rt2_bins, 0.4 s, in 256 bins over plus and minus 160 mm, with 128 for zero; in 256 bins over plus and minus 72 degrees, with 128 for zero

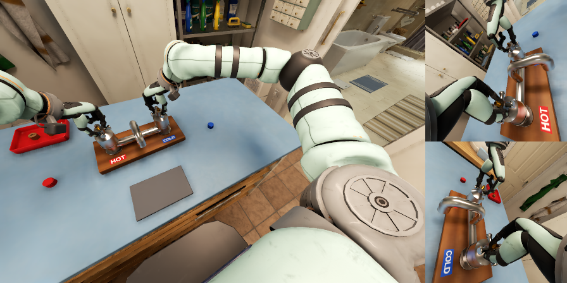R 557 -89 127, 0 1 -100, 65 76 1, 11, tips 13 23 105, 13 54 105, 6 38 53. L 548 89 127, 0 0 -100, -74 68 0, 11, tips 13 -23 104, 13 -55 105, 5 -38 53. Base. Camera 148 -41 466, 49 -36 -79, -49 -87 8

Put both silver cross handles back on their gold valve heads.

0 128 128 128 128 128 128 216 128 120 130 127 134 129 128 128 128 129 128 128 128 128 129 216 128 135 130 127 121 130 128 128 128 128 128 128
